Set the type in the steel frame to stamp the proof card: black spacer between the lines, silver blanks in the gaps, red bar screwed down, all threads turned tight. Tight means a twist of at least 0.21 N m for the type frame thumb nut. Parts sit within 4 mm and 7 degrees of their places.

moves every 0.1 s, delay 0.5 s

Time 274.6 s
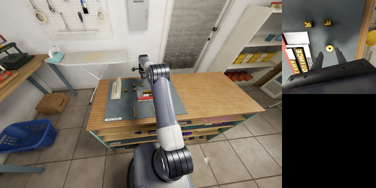C549 R504651419500600499465501594042e519568339 E494549

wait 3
R501499499
hold
hold
R502503499
R502507499501501501500
R502512500
R502515500
R502514500
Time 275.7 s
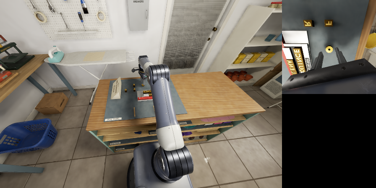C549 R504653419500600499462501593042e518569340 E494549

R501510499
hold
R500501499
hold
R501499499500500500473
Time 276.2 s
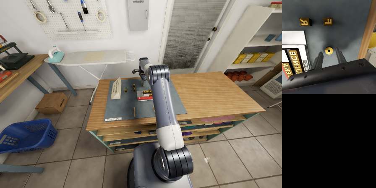C549 R504658419500600500463500593042e519570341 E494549

hold
hold
hold
hold
hold
hold
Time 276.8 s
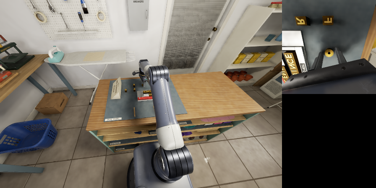C549 R505661419500600500463500593042e519571342 E494549

hold
R500493498
R499486494500497500500
R497482480500488500500
R495483466500479500500
R492484455500473500500
R491487450500469500500
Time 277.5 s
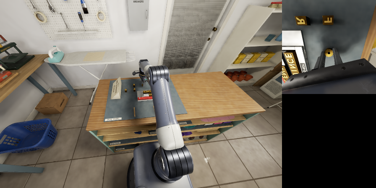C549 R505661419500600500463500593027e519571342 E494549

R491490447500467500500
R491494448499468500500
R492498451499469499500
R493501457500473500500
R495502469500480500500
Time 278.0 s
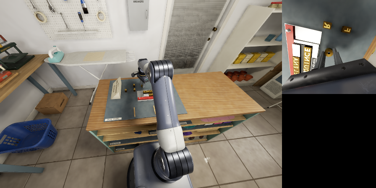C549 R502653407500600500439500579027e518557332 E494549

R497502480499488500500
R499504490499494500500
R500505496
R500503500
hold
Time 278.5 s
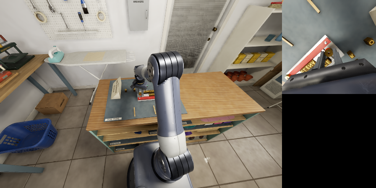C549 R497651380500600500405500532027e517542315 E494549

hold
hold
hold
R501500500
R501501501501501500500
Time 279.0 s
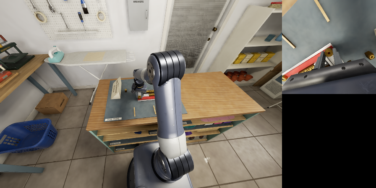C549 R496653375500600499402500521027e516541313 E494549

R501502502
R501502501
R501502500
R501502499
hold
R501500500
hold
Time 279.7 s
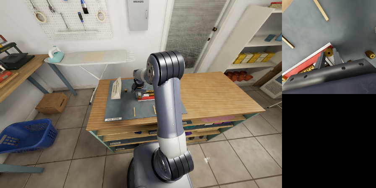C549 R496654376500600500402500522027e516541313 E494549

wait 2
R501499500500523500500
R501499500500545500500
R501499499500552500500
R501499499500554500500
R501499499500555501500
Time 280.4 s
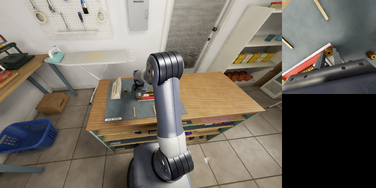C549 R496655376500600500402500522027e516542314 E494549

R501499499500553501500
R501499499500553500500
R501499499500554500500
R501499500500553500500
R501499500500554500500
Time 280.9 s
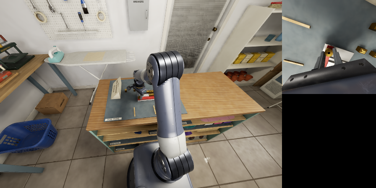C549 R496655376500600500442500582027e516542314 E494549

R500499500500554501500
R500499500500554501500
R500499500500553500500
R500499500500554500500
R500499500500553501500
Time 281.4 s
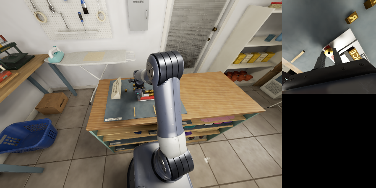C549 R496655376500600500537500593027e516542314 E494549

R500499500500554501500
R501499500500554501500
R501499500500553500500
R501499500501553500500
R501499501501553500500
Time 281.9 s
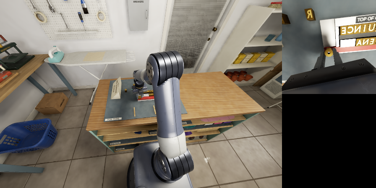C549 R496655375500600499598500518027e516542314 E494549

R501499501500553500500
R501499501500554501500
R501499500500555500500
R501499500500553500500
R501499500500553500500
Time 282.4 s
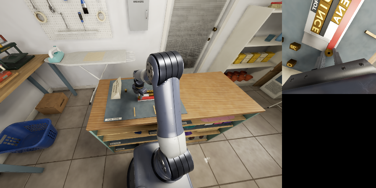C549 R496655375500600500567500426027e516542314 E494549

R501499500500550500500
R501499500500531500500
hold
hold
hold
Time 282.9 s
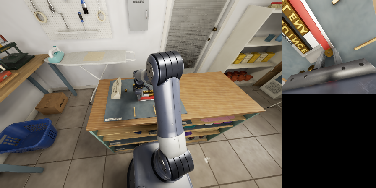C549 R496655376500600499474499404027e516542314 E494549

R501499500500500500510
R501499500500500500508
hold
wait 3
R501500499
hold
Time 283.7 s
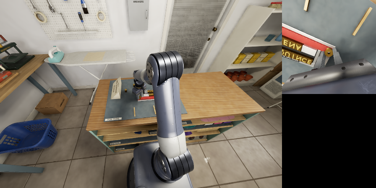C549 R496655376500600500432500427027e516542314 E494549

R501500499500488500500
R501499499500467500500
R501499499500452500500
R501499499500447500500
R500499499500446500500
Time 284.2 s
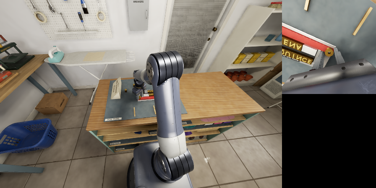C549 R496655376500600500432500427035e516542314 E494549

R500499499500446500500
R501499499501446500500
R501499499500446500500
R501499499500446500500
R501500500500447500500
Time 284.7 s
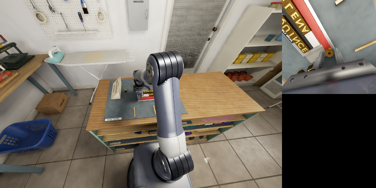C549 R496655376500600499498499400035e516542314 E494549

R501499499500447500500
R501499499500446500500
R501499499500445500500
R501500499500447500500
R500500499500448500500
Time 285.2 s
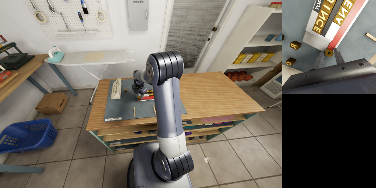C549 R496655376500600500583500445035e516542314 E494549

R500499500500446500500
R501499500500447500500
R501499499500447500500
R501499499501447500500
R500499499501446500500
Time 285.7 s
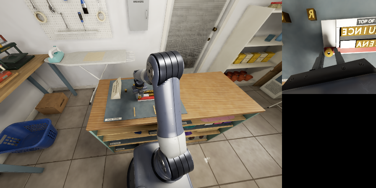C549 R496655376500600500591500541035e516542314 E494549

R501499499500447500500
R501499499500447500500
R501499500500446500500
R500499500501446500500
R501500499501446500500
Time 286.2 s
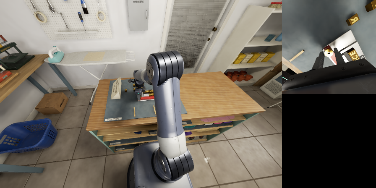C549 R496655376500600500514500599035e516542314 E494549

R501500499500447500500
R501499499500457500500
R501499499500480500500
hold
hold
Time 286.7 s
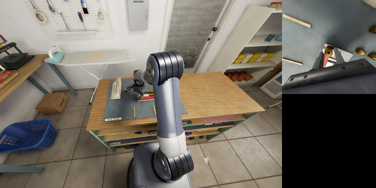C549 R496655376500600500424500565035e516542314 E494549

R500499500500500500477
hold
hold
hold
hold
hold
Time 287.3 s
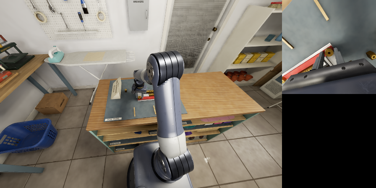C549 R496655376500600499402500522035e516542314 E494549

R501500499500512500500
R501500499500534500500
R501500499500548500500
R501500499500553500500
R500500499500553500500
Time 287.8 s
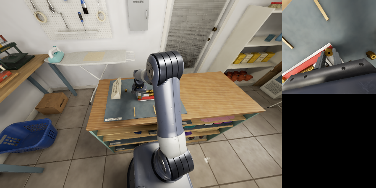C549 R496655376500600499402500522025e516542314 E494549

R500500499500553500500
R500500500500553500500
R500500500500554500500
R500500500500553500500
R500500500500554500500
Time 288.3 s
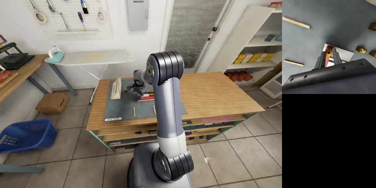C549 R496655376500600500442500582025e516542314 E494549

R500500500500554500500
R500500500500553501500
R500500500500554501500
R500500501500553500500
R500500501500553500500
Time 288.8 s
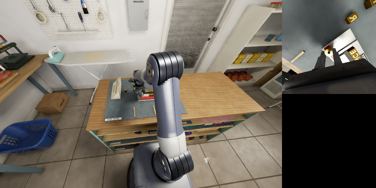C549 R496655376500600499538500593025e516542314 E494549

R501500501501554501500
R501500501501554500500
R501500501500553500500
R501500501500553501500
R501500501500553500500
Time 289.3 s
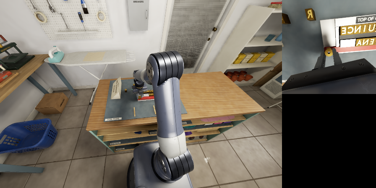C549 R496655376500600499598500518025e516542314 E494549

R501500501500554500500
R501500500501553500500
R502500500500554500500
R502500500500553500500
R502500500500553500500
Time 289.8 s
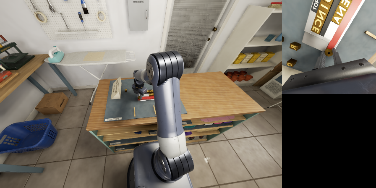C549 R496655376500600499567500426025e516542314 E494549

R502500500500553500500
R502500500500543500500
R502500500500521500500
R501500499500505500500
hold
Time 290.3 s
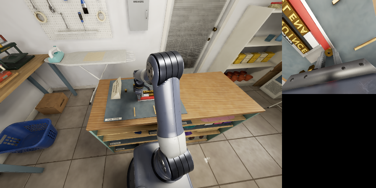C549 R496655376500600500475499403025e516542314 E494549

hold
R502500499500500500510
hold
hold
hold
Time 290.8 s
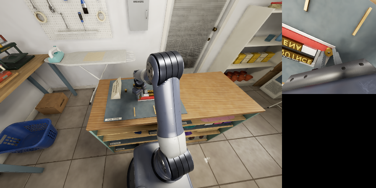C549 R496655376500600500432500427025e516542314 E494549

R500499500500488500500
R500499500500466500500
R500499499500451500500
R501499499501447500500
R501499499501446500500
R501500499500447500500
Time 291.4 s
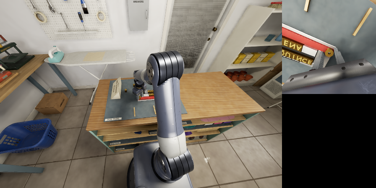C549 R496655376500600500432500427035e516542314 E494549

R500500500500446500500
R501499500500446500500
R501499499500447500500
R501499499500445500500
R500500499500445500500
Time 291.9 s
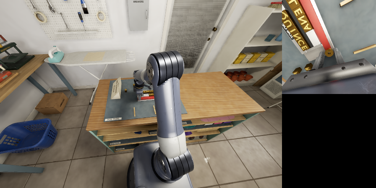C549 R496655376500600500507500400035e516542314 E494549

R501500500500446500500
R501499500501447500500
R501499499501447500500
R500499499500446500500
R500499499500445500500
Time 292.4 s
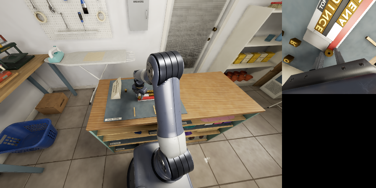C549 R496655376500600500588500453035e516542314 E494549

R501500499500446500500
R501500499501447500500
R501499500501447500500
R501499499500447499500
R501499499500446499500
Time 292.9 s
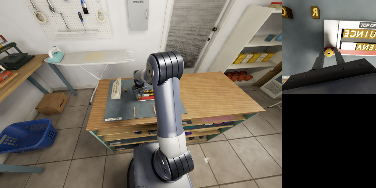C549 R496655376500600500587500549035e516542314 E494549

R500500499500446500500
R500499500500446500500
R501499500500447500500
R501499499500446500500
R501500499501446500500
